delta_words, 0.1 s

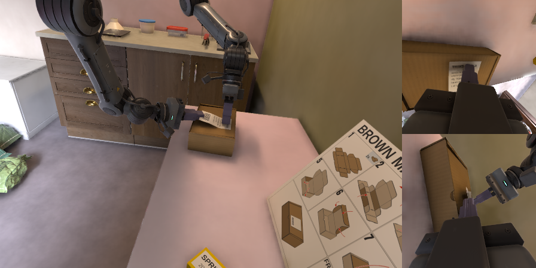R 33 385 747, 92 16 36, 19 -98 -3, 0. L 127 390 736, -3 93 -37, -15 -37 -92, 0. Base. Camera 474, 5 52 85, 100 -10 0

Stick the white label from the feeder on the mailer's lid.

R left 1 away 1 tipaway 0 open 9 L left 1 down 3 near 1 tipaway 0 open 1 B500500500
